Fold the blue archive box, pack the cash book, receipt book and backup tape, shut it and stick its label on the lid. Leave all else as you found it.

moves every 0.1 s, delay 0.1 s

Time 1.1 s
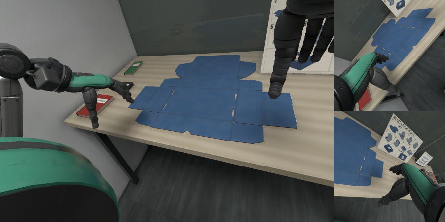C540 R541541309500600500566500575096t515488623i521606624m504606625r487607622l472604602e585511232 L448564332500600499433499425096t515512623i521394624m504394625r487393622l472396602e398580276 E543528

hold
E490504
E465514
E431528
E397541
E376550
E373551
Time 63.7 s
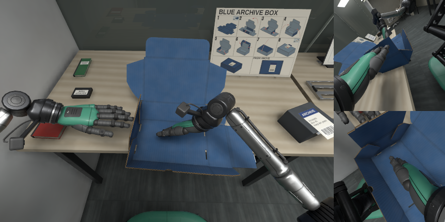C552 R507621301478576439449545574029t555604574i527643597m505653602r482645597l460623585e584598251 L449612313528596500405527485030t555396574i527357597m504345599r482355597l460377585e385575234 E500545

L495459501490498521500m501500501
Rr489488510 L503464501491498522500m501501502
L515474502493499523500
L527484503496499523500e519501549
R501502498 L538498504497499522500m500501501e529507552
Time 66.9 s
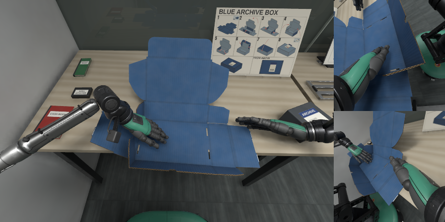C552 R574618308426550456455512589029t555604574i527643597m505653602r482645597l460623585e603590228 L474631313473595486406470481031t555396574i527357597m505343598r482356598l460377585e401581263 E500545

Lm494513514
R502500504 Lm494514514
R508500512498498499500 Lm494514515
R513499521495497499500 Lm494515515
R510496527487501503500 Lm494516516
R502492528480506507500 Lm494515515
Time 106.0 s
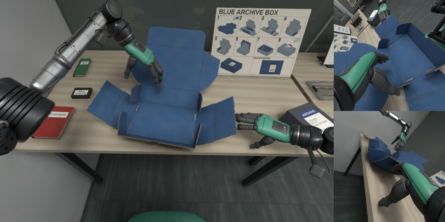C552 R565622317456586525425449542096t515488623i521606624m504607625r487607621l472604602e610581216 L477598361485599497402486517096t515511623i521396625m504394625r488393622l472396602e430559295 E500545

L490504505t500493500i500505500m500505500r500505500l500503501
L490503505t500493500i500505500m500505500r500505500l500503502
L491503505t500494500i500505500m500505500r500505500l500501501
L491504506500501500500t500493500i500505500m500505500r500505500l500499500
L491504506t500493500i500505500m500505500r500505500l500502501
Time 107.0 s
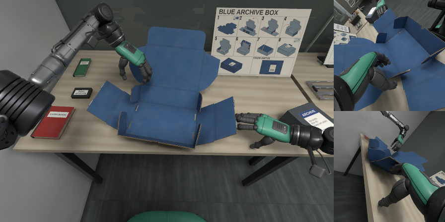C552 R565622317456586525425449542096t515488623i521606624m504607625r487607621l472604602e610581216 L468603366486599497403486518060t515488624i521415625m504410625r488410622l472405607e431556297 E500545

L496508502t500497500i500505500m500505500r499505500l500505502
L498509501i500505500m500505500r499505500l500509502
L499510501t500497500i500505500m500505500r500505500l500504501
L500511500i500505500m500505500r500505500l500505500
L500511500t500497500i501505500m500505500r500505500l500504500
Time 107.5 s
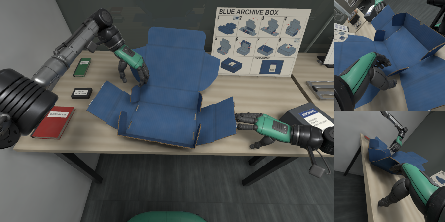C552 R565622317456586525425449542096t515488623i521606624m504607625r487607621l472604602e610581216 L466607367485599497403486519048t515484624i520423625m504418625r487418622l472414610e433556297 E500545

L499511500t500497500i501505500m500505500r500505500
L500511500i500505500m500505500r500505500l500504500
L500512500t500497500i500505500m500505500r500505500l500504500
L500511499t500497500i500505500m500505500r500505500l500504500
L500510500t500497500i500505500m499505500r500505500l500504500
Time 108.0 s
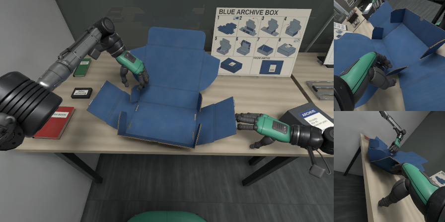C552 R565622317456586525425449542096t515488623i521606624m504607625r487607621l472604602e610581216 L466613367485599497403486519036t515480624i521431625m505426625r487426622l472420609e434557297 E500545

L500510500t500497500i500505500m499505500r500505500l500504500
L500507500t500497500i500505500m500505500r500505500l500504500
Lt500497500i500505500m500505500r500505500l500504500
Lt500496500i500505500m500505500r500505500l500504500
L500499500t500496500i500505500m500505500r500505500l500505500
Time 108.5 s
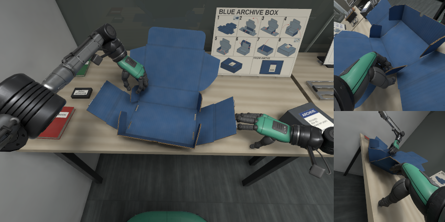C552 R565622317456586525425449542096t515488623i521606624m504607625r487607621l472604602e610581216 L466617367485599497403486519024t515475624i521439625m504434625r487434622l472426609e435558297 E500545

Lt500496500i500505500m500505500r500505500l500505500
Lt500496500i500505500m500505500r500505500l501506500
Lt500496500i500506500m500505500r500505500l501506500
Lt500496500m500505500r500505500l500506500
Lt500496500m500505500r500506500l500506500
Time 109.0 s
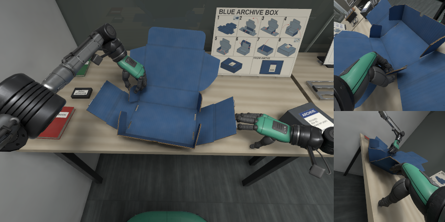C552 R565622317456586525425449542096t515488623i521606624m504607625r487607621l472604602e610581216 L466617367485599497403486519010t515470624i521447626m504442625r487441622l473435610e435558297 E500545

L500500499501500500500t500496500m500505500r500506500l500506500
L499500495505499499500t500499500i500502500m500501500r500502499l500507500
L497501489510498498500t501487496i499508497m500502498r501504498l500511500e459527479
L496502483513498498500t503475489i498515493m501505496r501505498e452530472
L497502481514498497500t504467484i498517491m501507495r501504498
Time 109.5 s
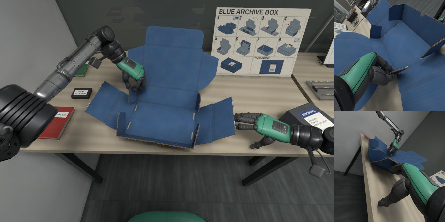C552 R565622317456586525425449542096t515488623i521606624m504607625r487607621l472604602e610581216 L466617366486599503402486517002t515466624i521451625m504447625r487447621l472446610e427564293 E500545

L498503480515497497500m501506497r500504499
L498503480516497497500t504467484i496517491m500506498
L498504480516497498500t504469485i497520490
L498504481515497498500i497522489m500507497r501503499
L499505481515497498500
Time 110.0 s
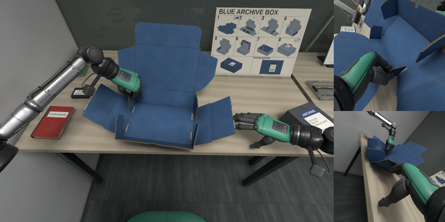C552 R565622317456586525425449542096t515488623i521606624m504607625r487607621l472604602e610581216 L465618357489595529401486508000t516462623i521450626m504449624r487450621l472451610e408575276 E500545

L500506481515497498500
L500507482515497498500
L500507483516497499500
L500508484515498499500
L501509486514498499500
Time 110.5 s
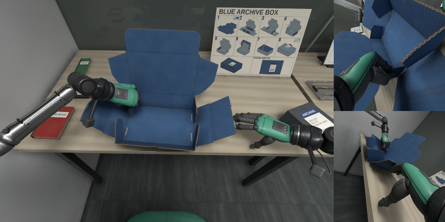C552 R565622317456586525425449542096t515488623i521606624m504607625r487607621l472604602e610581216 L464621349490584553401488499000t516462623i522450626m504450624r488451621l472451610e397578259 E500545

L500511491511499499500
L500513495508500500500
Rm499499500 L500513497
L500512498500500501500
Li497520490r500502499
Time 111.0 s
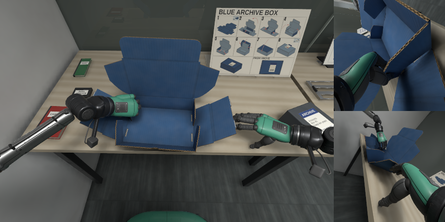C552 R565622318456586525425449542096t515488623i521606624m504606625r487607621l472604602e610581217 L465623347490573568401490496000t515463623i521451625m504451623r488451621l472451610e393580251 E500545

Rm501500500
Rm501501500
hold
hold
hold
hold
hold
hold
hold
hold
hold
hold
hold
hold
hold
hold
hold
hold
Rm500501500
hold
hold
Rm500500501
hold
hold
Rm500500499
Rm500500499
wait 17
Rm499500500
hold
hold
Rm501500500
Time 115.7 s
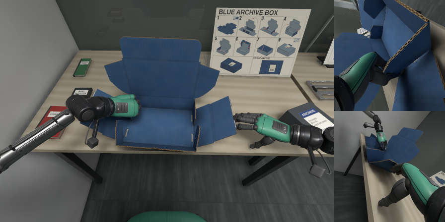C552 R565622318456586525425449542096t515488623i521606624m503606625r487607621l472604602e610581216 L465623346490573568401490496000t515463623i521451625m504451623r488452620l472451610e393580251 E500545

Rm501500500
Re503497501
Re511487503
Re518478505
Re520474508
Re519474509
R500500501e517474510
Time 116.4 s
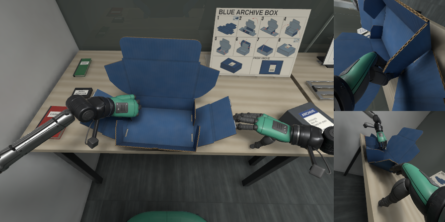C552 R565622318456586525425449542096t515488623i521606624m504606625r487607621l472604602e616574218 L465623346490573568401490496000t515463623i521451625m504451623r488452620l472451610e393580251 E500545

R494498498500501501500e510483503
R484494493501502502500
R474491488502504503500
R471489487503504504500
R470489487503505504500
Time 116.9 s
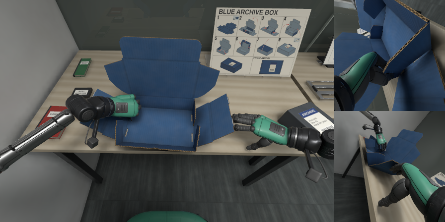C552 R560619315455585528427447543096t515488623i521606624m504606625r487607621l472604602e620567217 L465623346490573568401490496000t515463623i521451625m504451623r488452620l472451610e393580251 E500545

R471489488503505504500
R470491490502506504500e497500487
R469492493502508504500i500501500e498499491
R467494496503511503500
R466494498503513503500i501502499
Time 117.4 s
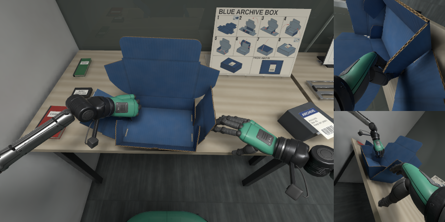C552 R545614309453580536436440548096t515488623i521605624m504606625r487607621l472604602e618567210 L465623346490573568401490496000t515463623i521451625m504451623r488452620l472451610e393580251 E500545

R466495500503514503500 L499511499498500500500
R467496501503515503500
R469499501502517502500i502507498e508498532
R473502501501518500500i502508497e499511527
R475506502500519499500i503508497e486528513
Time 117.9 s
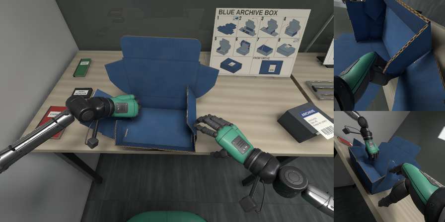C552 R529612309460576552454434560096t515488623i520601626m504606625r487607621l472604602e620567217 L465623346490573568401491495000t515463623i521451625m504451623r488452620l472451610e393580251 E500545

R475508502499519499500i503506498e473542501
R474508503498518499500i503506498e463547496
R474509504497518498500i503505498
R479507505498514498500
R488505504i503499501
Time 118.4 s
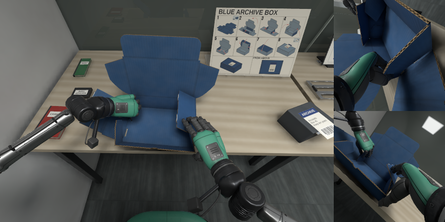C552 R518614310479576561476435573096t515488623i520611622m504606625r487607621l472604602e606585218 L465623346490573568401491495000t515463623i521451625m504451623r488452620l472451610e393580251 E500545

R496504502499502499500i503498501
Ri504497501
Ri503496502
Ri502494502
Ri502493503
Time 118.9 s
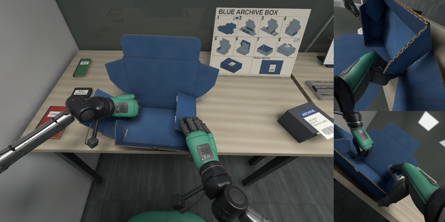C552 R516614311484577562482436575096t515488623i522611622m504606625r487607621l472604602e600590217 L465623346490573568401491495000t515463623i521451625m504451623r488452620l472451610e393580251 E500545

Ri502493503
Ri502492503
Ri502491503
hold
Ri501491503
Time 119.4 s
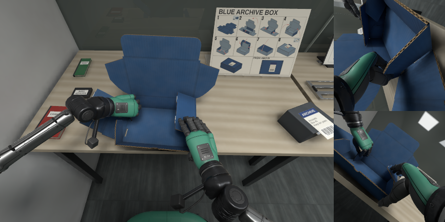C552 R516614311484577562482436574096t515488623i522609623m504606625r487607621l472604602e600590217 L465623346490573568401491495000t515463623i521451625m504451623r488452620l472451610e393580251 E500545

Ri501491503
Ri501490503
Ri501489503
hold
Ri501489503
Ri501488503
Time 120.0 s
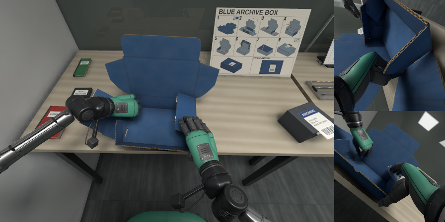C552 R516614311484577562482436574096t515488623i522607623m504606625r487607621l472604602e601590217 L465623346490573568401491495000t515463623i521451625m504451623r488452620l472451610e393580251 E500545

Ri501487504
Ri500485504
Ri500485504
hold
hold
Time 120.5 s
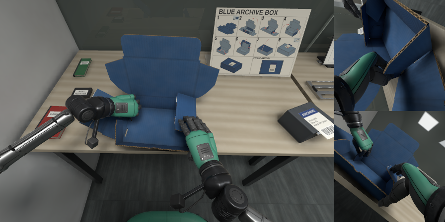C552 R516614311484577562482436574096t515488623i521605624m504606625r487607621l472604602e601590217 L465623346490573568401491495000t515463623i521451625m504451623r488452620l472451610e393580251 E500545

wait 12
Ri500487503
hold
hold
hold
Rt500504501i500482504
Rt503522503i500480505
Rt504532504
Rt504530502
Rt503529499
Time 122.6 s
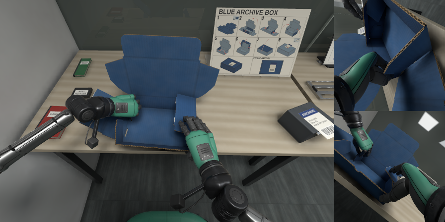C552 R516614311484577562481436574081t517505626i521596627m504606625r487607621l472604602e601590217 L465623346490573568401491495000t515463623i521451625m504451623r488452620l472451610e393580251 E500545

R499503502499499499500t503528496
Rt502528494
Rt502527492
Rt501525490
Rt500516493
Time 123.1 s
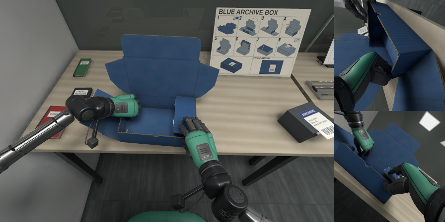C552 R515615311484577562480436575040t522544622i521591628m504606625r487607621l472604602e601590217 L465623346490573568401491495000t515463623i521451625m504451623r488452620l472451610e393580251 E500545

Rt494484504
hold
R500502502t494481504
Rt495486501
hold
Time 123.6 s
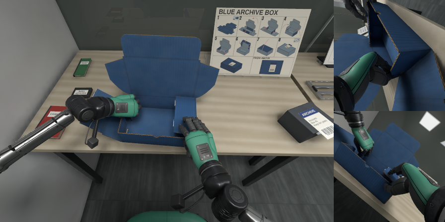C552 R515615311484577562480436575048t517535624i521589628m504606625r487607621l472604602e601590217 L465623346490573568401491495000t515463623i521451625m504451623r488452620l472451610e393580251 E500545

Rt498499499
Rt502513497
Rt503520496
R503501503495497498500t501507499i500498500
R507501506489492496500t498491501i500501500
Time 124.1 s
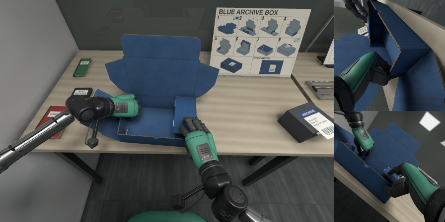C552 R515615311484577562480436575047t516536623i521590628m504606625r487607621l472604602e601590217 L465623346490573568401491495000t515463623i521451625m504451623r488452620l472451610e393580251 E500545

R510500508487488495500t498486502r500501500
R510501508487486495500t498489501i500501500
R507501507490487496500t499494501e526471533
R505501505494490497500t499496500e522470532
R502501504497492498500t499497500i499498500e521465536
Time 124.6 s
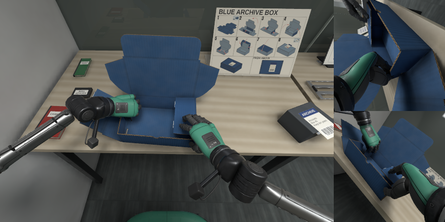C552 R518615312480588544461452579060t514525624i522594628m504606625r487608621l472604602e612580231 L465623346490573568401491495000t515463623i521451625m504451623r488452620l472451610e393580251 E500545

R502502503497492499500t499498500e519459540
R504503504497492499500i499497500r500499500e516457539
R505504504497493498500i500497501m500499500r500498500l500499501e511459534
R505503504497493498500i500496501m500497500r500496500l500498501e507462529
R505502505497492498500i500495501m500496500r500496500l500497502e504464524
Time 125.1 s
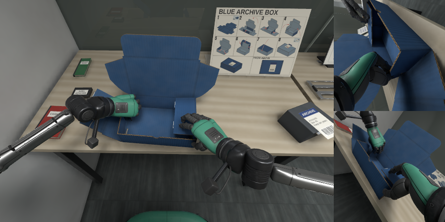C552 R519615312476590537450456574064t515521624i520595627m504606625r487606621l472604602e621561248 L465623346490573568401491495000t515463623i521451625m504451623r488452620l472451610e393580251 E500545

R505503505497491498500t498501500i500495501m500496500r500496500l500498501e503468520
R505503505497491498500t497502500i500494501m500496500r500496500l500499501e501471517
R505504505497489498500m500496500r500496500l500498501e499469518
R505503506497487497500t497503499i500493501m500495500r500496500l500497502e497468518
R505503507497485497500i499492501m500495500r500496500l500497501e495469518
